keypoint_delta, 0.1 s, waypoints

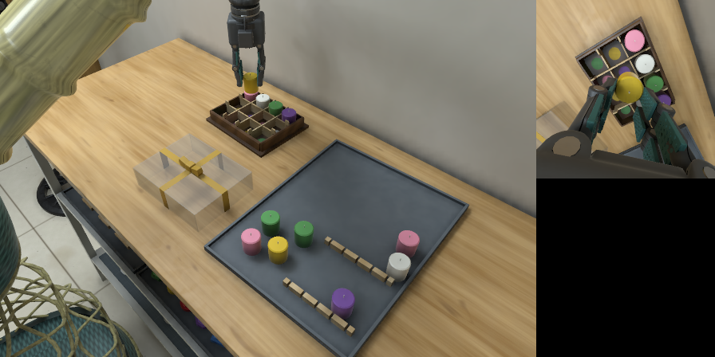R -60 529 916, 0 100 -1, 100 0 -2, 36. Base. Camera 675, -2 69 72, 100 3 0

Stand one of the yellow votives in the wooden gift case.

R471513524534500501463501503 B501500500
